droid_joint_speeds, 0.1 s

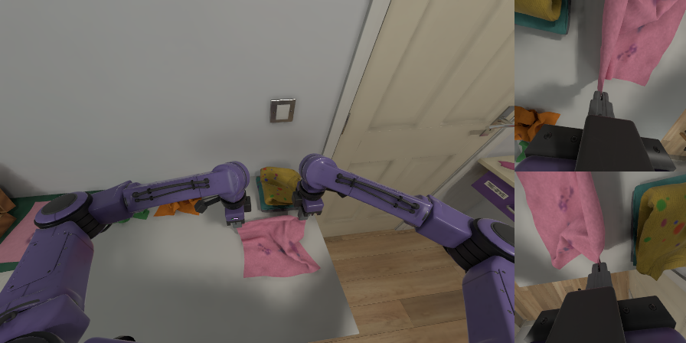R joints 78 38 98 104 -62 -113 0, 476 -108 907, 0 0 -100, 97 23 0, 2. L joints 75 41 99 115 -62 -115 35, 427 101 907, 0 0 -100, -97 -23 0, 2. Torso joints 736. Base. Head 6 46. Camera 130 8 1454, 69 7 -72, 10 -100 0

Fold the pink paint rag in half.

[0.00, 0.00, 0.00, 0.00, 0.00, 0.00, 0.00, 1.00, 0.00, 0.00, 0.00, 0.00, 0.00, 0.00, 0.00, 1.00, 0.000, 0.000, 0.000, 0.00, 0.00, 0.00]
